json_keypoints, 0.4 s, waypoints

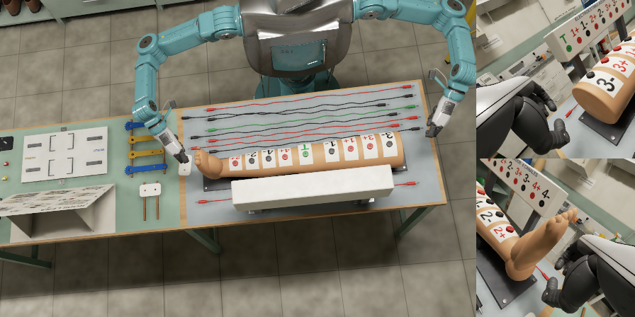R 477 -442 154, 16 24 -96, 91 34 24, 8, tips 17 30 106, 18 64 108, 6 43 74. L 488 394 155, 15 -28 -95, -91 34 -25, 9, tips 18 -30 107, 18 -64 108, 6 -43 74. Base. Camera 1070 -81 1808, -32 -10 -94, 8 99 -13
{"right": {"points": [457.5, -470.6, 268.5, 463.9, -446.3, 150.3, 489.6, -436.8, 157.0], "thumb": [17.2, 30.2, 106.0], "index": [17.6, 63.5, 107.8], "middle": [6.2, 43.5, 74.2]}, "left": {"points": [469.2, 427.0, 268.5, 474.7, 398.8, 151.1, 500.6, 388.9, 158.2], "thumb": [17.6, -30.0, 106.7], "index": [17.6, -63.7, 108.2], "middle": [6.4, -43.4, 74.1]}, "base": [0.0, 0.0, 0.000]}

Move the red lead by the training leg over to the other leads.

{"right": {"points": [615.8, -478.8, 189.9, 595.0, -444.1, 76.1, 622.3, -436.8, 76.8], "thumb": [17.3, 30.9, 105.5], "index": [17.8, 63.9, 107.2], "middle": [6.1, 43.8, 73.4]}, "left": {"points": [637.3, 415.5, 186.0, 613.9, 371.5, 76.0, 641.0, 363.9, 76.9], "index": [17.5, -63.8, 107.7], "middle": [6.3, -44.2, 74.3]}}
